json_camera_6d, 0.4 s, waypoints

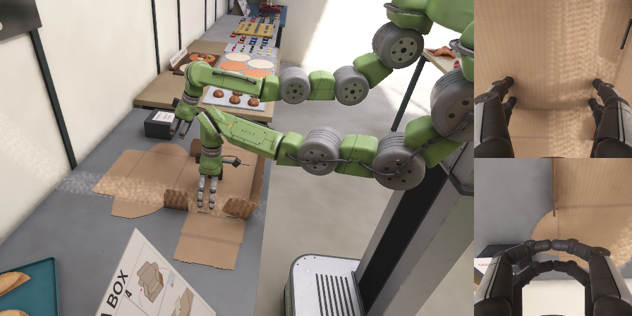R -215 -87 1141, -37 72 58, -17 57 -81, 0, tips 19 -8 131, 18 5 131, -18 6 131, -18 -6 131. L -86 103 1018, -7 81 58, -15 57 -81, 125, tips 18 70 147, 18 -70 147, -18 -71 146, -18 70 147. Base. Camera 697, 7 -81 -58
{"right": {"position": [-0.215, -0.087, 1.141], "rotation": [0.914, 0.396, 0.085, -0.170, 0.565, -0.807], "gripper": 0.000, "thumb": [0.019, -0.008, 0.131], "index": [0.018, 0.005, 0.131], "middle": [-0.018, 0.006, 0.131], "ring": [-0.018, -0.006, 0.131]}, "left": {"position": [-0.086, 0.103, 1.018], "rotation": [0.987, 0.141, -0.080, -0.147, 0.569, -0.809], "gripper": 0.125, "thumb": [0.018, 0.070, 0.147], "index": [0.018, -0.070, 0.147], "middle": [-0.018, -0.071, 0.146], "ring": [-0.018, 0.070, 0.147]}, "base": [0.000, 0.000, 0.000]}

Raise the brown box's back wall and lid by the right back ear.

{"right": {"position": [-0.215, -0.059, 1.158], "rotation": [0.916, 0.390, 0.091, -0.161, 0.567, -0.808], "gripper": 0.000, "thumb": [0.019, -0.007, 0.130], "index": [0.018, 0.002, 0.129], "middle": [-0.018, 0.003, 0.128], "ring": [-0.018, -0.003, 0.128]}, "left": {"position": [-0.085, 0.114, 1.024], "rotation": [0.987, 0.138, -0.080, -0.146, 0.571, -0.808], "gripper": 0.110, "thumb": [0.018, 0.065, 0.149], "index": [0.018, -0.066, 0.148], "middle": [-0.018, -0.072, 0.147], "ring": [-0.018, 0.069, 0.147]}, "base": [0.000, 0.000, 0.000]}
